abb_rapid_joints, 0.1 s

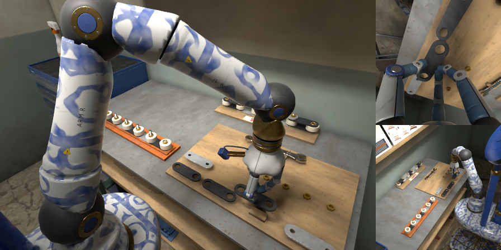R joints -7 22 -51 111 21 56 -54, 394 -239 85, 1 -1 -100, 100 -1 1, 15, tips 0 -34 146, 4 3 148, -5 4 147. Torso joints 473. Base. Camera 29 -343 542, 61 54 -58, 63 -78 -7
MoveAbsJ [-6.5,22.3,-51.0,110.7,21.1,55.8,-53.9], vmax, fine, tool0;
g_MoveTo 14.6;
Set_thumb [0.0,-33.9,146.4];
Set_index [4.4,3.5,147.8];
Set_middle [-5.0,3.7,147.4];
Set_torso [473.3];
Set_base [0.0,0.0,0.0];

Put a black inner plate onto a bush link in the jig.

MoveAbsJ [-15.6,16.9,-52.6,113.1,16.0,57.0,-44.1], vmax, fine, tool0;
g_MoveTo 32.5;
Set_thumb [0.0,-3.6,132.8];
Set_index [-30.7,-17.7,113.0];
Set_middle [29.2,-16.5,113.7];
Set_base [0.0,0.1,0.0];
